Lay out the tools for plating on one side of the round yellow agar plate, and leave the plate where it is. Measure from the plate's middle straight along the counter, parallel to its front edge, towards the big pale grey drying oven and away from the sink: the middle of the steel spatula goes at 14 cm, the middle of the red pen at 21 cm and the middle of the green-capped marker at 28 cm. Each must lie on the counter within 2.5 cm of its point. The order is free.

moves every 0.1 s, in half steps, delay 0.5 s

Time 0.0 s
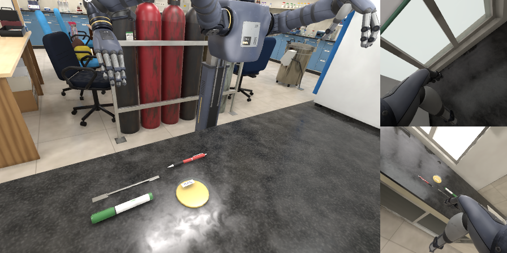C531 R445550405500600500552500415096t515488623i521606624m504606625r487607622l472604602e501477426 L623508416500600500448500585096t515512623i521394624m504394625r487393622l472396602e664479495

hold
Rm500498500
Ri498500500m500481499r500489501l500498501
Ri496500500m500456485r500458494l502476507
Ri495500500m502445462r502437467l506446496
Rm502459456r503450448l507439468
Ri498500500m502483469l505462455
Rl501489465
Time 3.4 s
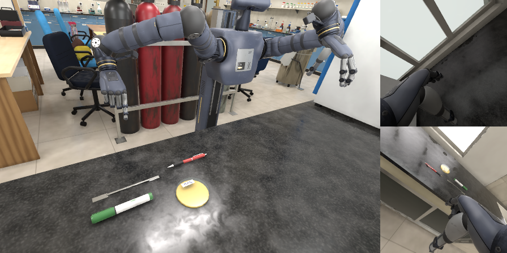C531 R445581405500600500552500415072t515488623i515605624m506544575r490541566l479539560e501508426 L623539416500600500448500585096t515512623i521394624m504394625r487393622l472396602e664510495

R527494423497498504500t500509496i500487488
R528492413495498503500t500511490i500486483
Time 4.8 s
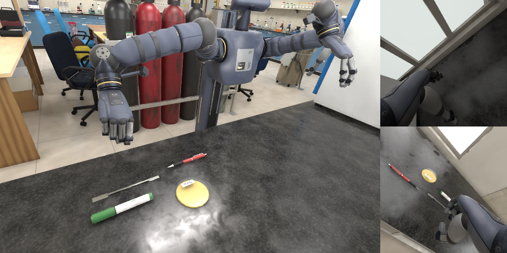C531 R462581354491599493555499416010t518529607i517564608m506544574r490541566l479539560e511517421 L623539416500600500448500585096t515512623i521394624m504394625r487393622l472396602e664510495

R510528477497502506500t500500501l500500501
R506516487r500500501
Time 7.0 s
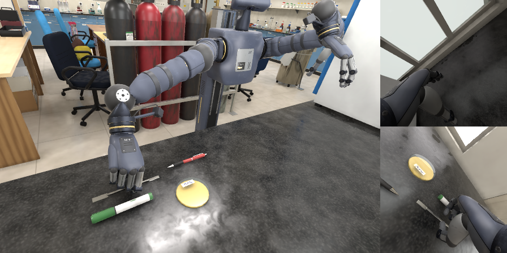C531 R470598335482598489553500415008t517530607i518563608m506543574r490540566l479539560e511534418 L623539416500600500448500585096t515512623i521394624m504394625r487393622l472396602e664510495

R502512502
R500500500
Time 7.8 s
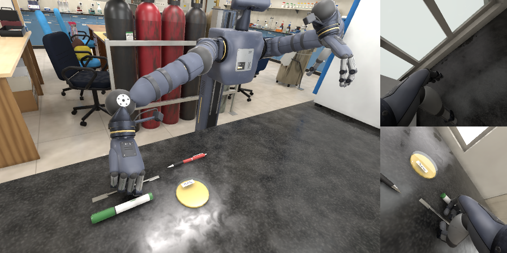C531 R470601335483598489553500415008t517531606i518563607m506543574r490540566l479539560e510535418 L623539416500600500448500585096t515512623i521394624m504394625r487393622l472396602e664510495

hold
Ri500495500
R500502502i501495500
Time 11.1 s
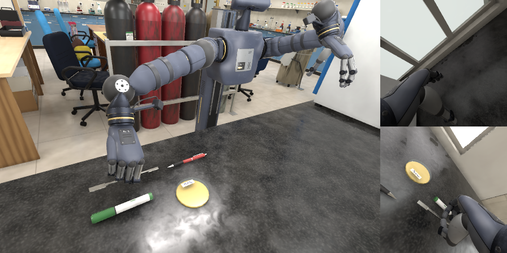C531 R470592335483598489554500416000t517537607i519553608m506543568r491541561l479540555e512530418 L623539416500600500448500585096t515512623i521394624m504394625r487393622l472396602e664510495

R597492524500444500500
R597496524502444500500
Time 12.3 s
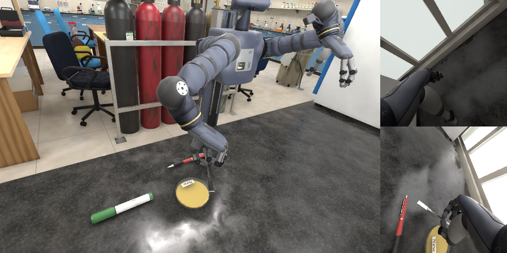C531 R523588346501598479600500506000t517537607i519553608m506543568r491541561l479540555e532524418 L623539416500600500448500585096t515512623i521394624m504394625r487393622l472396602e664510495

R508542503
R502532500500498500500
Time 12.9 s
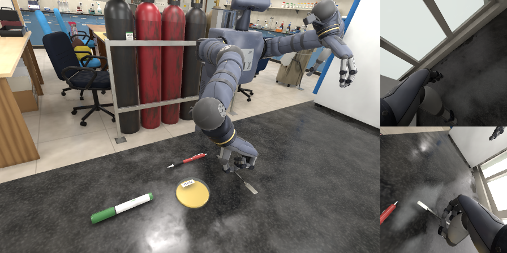C531 R541596351509598481589500545000t517537607i519553608m506543568r491541561l479540555e537532418 L623539416500600500448500585096t515512623i521394624m504394625r487393622l472396602e664510495

hold
Rt500501500i500498499
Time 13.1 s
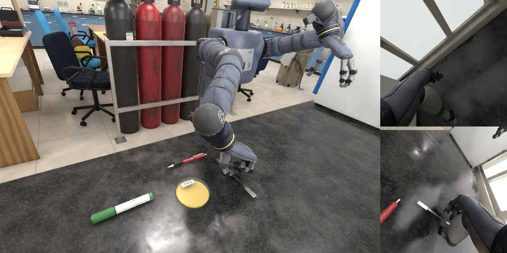C531 R541599351509598481589500545000t517537607i519553608m506543568r491541561l479540555e536535418 L623539416500600500448500585096t515512623i521394624m504394625r487393622l472396602e664510495

R500502500t500499500i500499500
Rt500498500i500502500
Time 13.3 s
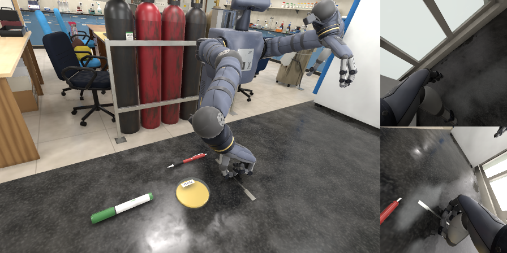C531 R541601350509598481589500545000t517537607i519553608m506543568r491541561l479540555e536536418 L623539416500600500448500585096t515512623i521394624m504394625r487393622l472396602e664510495

R500498500t500499500i500501500
R500492500t500498500i500503500
R500482502500502500500t500497500i499506500m500500501r500500501
R495468503500508500500t500491500i498512500m500500502r500500502l500500502
R489456506500518500500t500494500m500499503r500499503
R478458509500532500500m500499503
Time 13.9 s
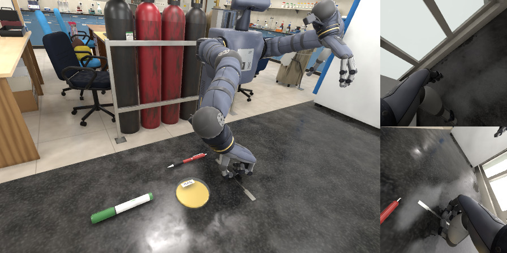C531 R541601351509598481589500545000t517536607i519553608m506543568r491541561l479540555e536536417 L623539416500600500448500585096t515512623i521394624m504394625r487393622l472396602e664510495

R470466511500544500500m500500502r499500502l500500502
R461482514500552500500m500501503r499500502
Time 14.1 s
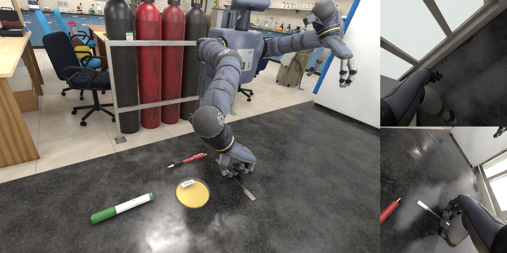C531 R541600350509598481589500545000t517535607i519555608m506543568r491541561l479540555e536536417 L623539416500600500448500585096t515512623i521394624m504394625r487393622l472396602e664510495

R455492517500554500500
R453498517500554502500r500500501l500499501
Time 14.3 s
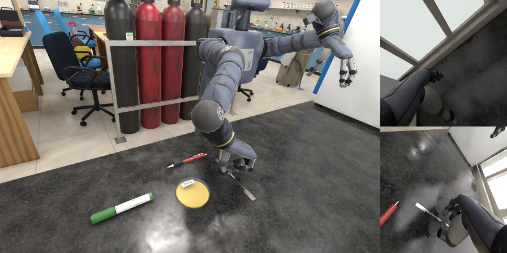C531 R540595351508598481592500539010t517529607i518564608m506543570r491541563l479540557e539530418 L623539416500600500448500585096t515512623i521394624m504394625r487393622l472396602e664510495

R453500517500554502500
R453500517500554500500
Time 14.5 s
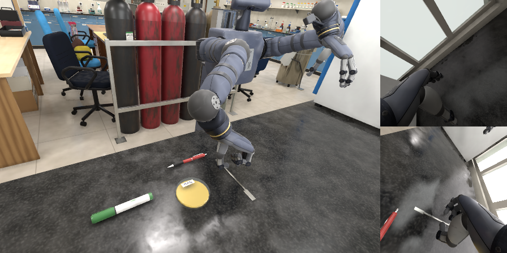C531 R537591352505598480597500524011t517528607i517566608m506542572r490540564l479540558e543524420 L623539416500600500448500585096t515512623i521394624m504394625r487393622l472396602e664510495

R453498517500556500500
R453500517500554500500
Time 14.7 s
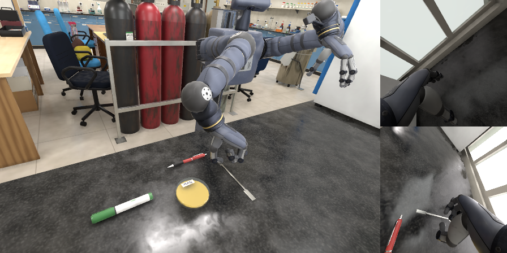C531 R533590353502598479600500509011t517528607i517566608m506543573r490540565l479540559e544522421 L623539416500600500448500585096t515512623i521394624m504394625r487393622l472396602e664510495

R455500517500554500500
R455500517500554502500
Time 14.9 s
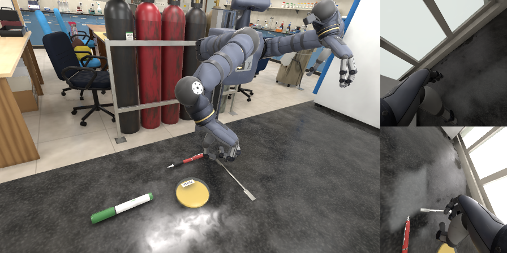C531 R528590355498598479599500489011t517528607i517566608m506543574r490540566l478540559e547518423 L623539416500600500448500585096t515512623i521394624m504394625r487393622l472396602e664510495

R455500515500554502500
R459508514500552500500
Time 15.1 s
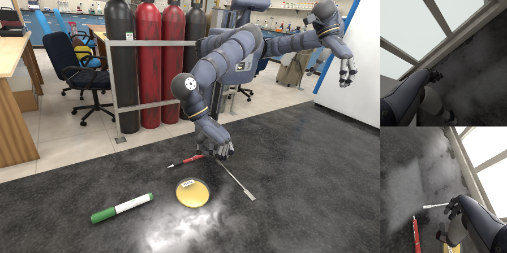C531 R523590357494598480595500470011t517528607i517566608m506543574r490540566l478539559e549516424 L623539416500600500448500585096t515512623i521394624m504394625r487393622l472396602e664510495

R468516511500546500500
R478526509500532500500
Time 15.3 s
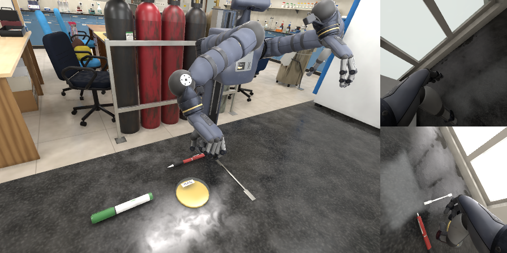C531 R518590359490598482587499451011t517528607i517566608m506543574r490540566l478539559e551514426 L623539416500600500448500585096t515512623i521394624m504394625r487393622l472396602e664510495

R487528504500520502500
R494522501
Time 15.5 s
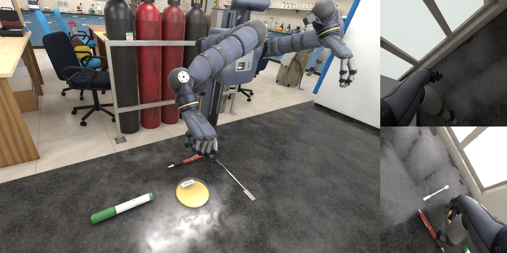C531 R513590361486598484576500434011t517528607i517566608m506543574r490540566l478539559e553512427 L623539416500600500448500585096t515512623i521394624m504394625r487393622l472396602e664510495

R500512500
hold
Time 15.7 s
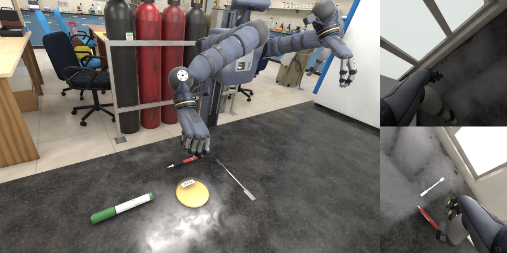C531 R508591362484598487562500421011t517528607i517566608m506543574r490540566l478539559e555512428 L623539416500600500448500585096t515512623i521394624m504394625r487393622l472396602e664510495

hold
R500500502
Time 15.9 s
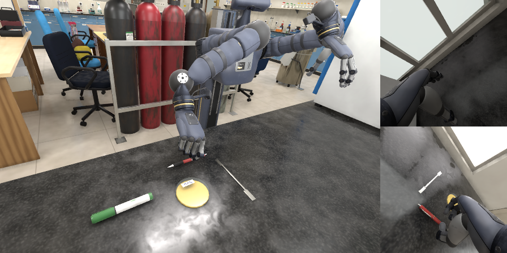C531 R506594363483598489553499415011t517528607i517566608m506543574r490540566l478539559e556513428 L623539416500600500448500585096t515512623i521394624m504394625r487393622l472396602e664510495

hold
R500500500
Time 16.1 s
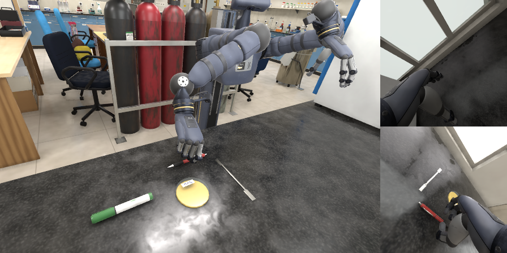C531 R506596363482598489551500414011t517528607i517566608m506543574r490540566l478539559e557515428 L623539416500600500448500585096t515512623i521394624m504394625r487393622l472396602e664510495

R502500500
R504502503
R508506503
R508508503
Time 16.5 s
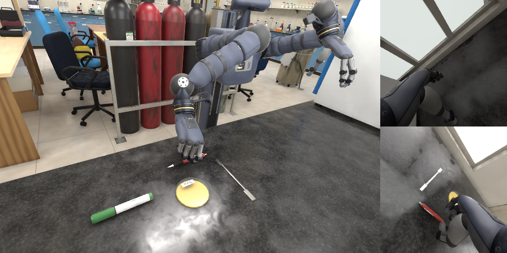C531 R506596363482598489551500414011t517528607i517566608m506543574r490540566l478539559e557515428 L623539416500600500448500585096t515512623i521394624m504394625r487393622l472396602e664510495

R506512503
R502514500
R500514500
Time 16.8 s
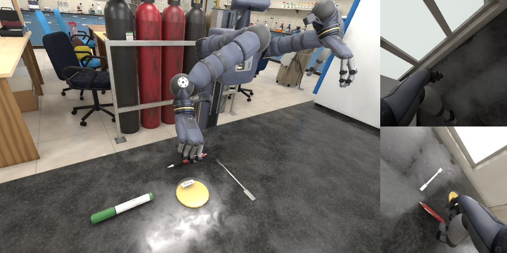C531 R506596363482598489551500414011t517528607i517566608m506543574r490540566l478539559e557515428 L623539416500600500448500585096t515512623i521394624m504394625r487393622l472396602e664510495

R500510500
R500508500
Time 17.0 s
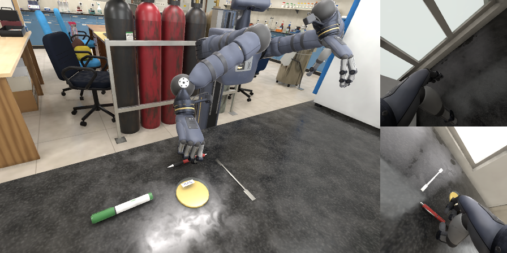C531 R507597363482598489551500414011t517528607i517566608m506543574r490540566l478539559e558516428 L623539416500600500448500585096t515512623i521394624m504394625r487393622l472396602e664510495

hold
hold
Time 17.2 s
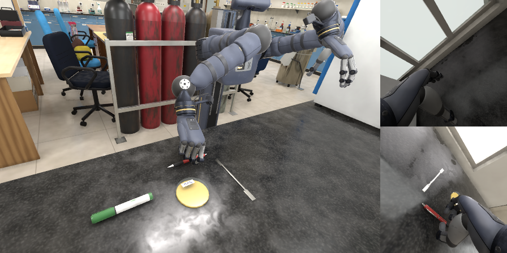C531 R507598364482598489551500414011t517528607i517566608m506543574r490540566l478539559e558516428 L623539416500600500448500585096t515512623i521394624m504394625r487393622l472396602e664510495

Rt500504500i500495500
Rt501505500i501495500
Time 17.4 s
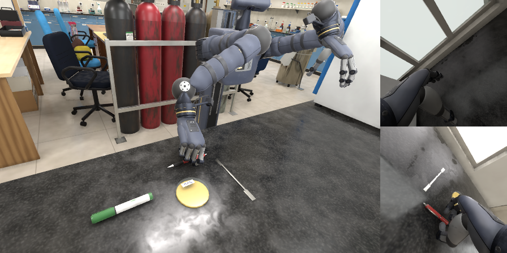C531 R507600364482598489551500414011t517528607i517566608m506543574r490540566l478539559e558517427 L623539416500600500448500585096t515512623i521394624m504394625r487393622l472396602e664510495

Ri501495500
Rt500502500i501495500
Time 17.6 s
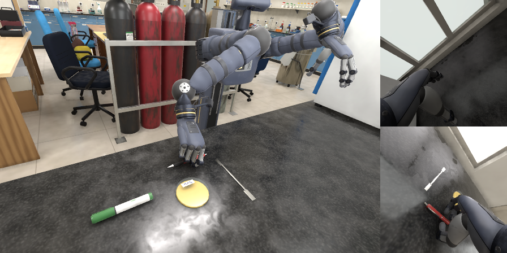C531 R508601364482598489551500414011t517528607i517566608m506543574r490540566l478539559e558517427 L623539416500600500448500585096t515512623i521394624m504394625r487393622l472396602e664510495

Ri501495500
Rt499501500i500495500
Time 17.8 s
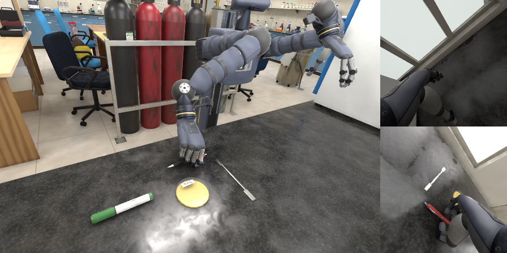C531 R507601363482598489551500414011t517528607i517566608m506543574r490540566l478539559e558517427 L623539416500600500448500585096t515512623i521394624m504394625r487393622l472396602e664510495

Rt500503500i500495500
Ri500495500
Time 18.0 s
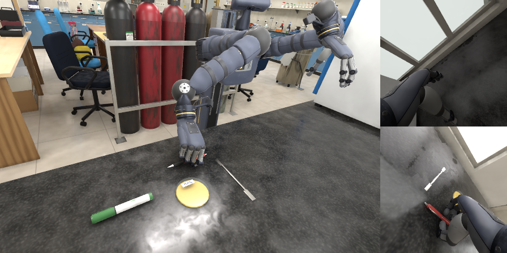C531 R508601363482598489551500414006t518532607i518562608m506543574r490540566l478539559e558517427 L623539416500600500448500585096t515512623i521394624m504394625r487393622l472396602e664510495

Rt500500499i500499499
Rt501502498i501498498m500500499r500500499l501500499
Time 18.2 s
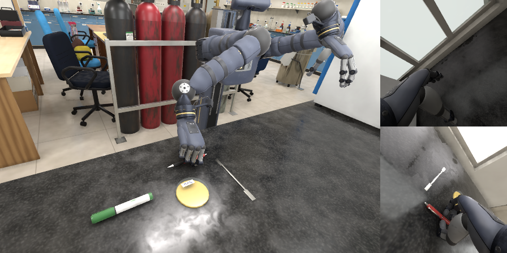C531 R508601363482598489551500414003t518533607i519559608m506543574r490540566l478539559e558517427 L623539416500600500448500585096t515512623i521394624m504394625r487393622l472396602e664510495

Rt501505497i501496497m500500497r500500497l501500497
Ri501495497
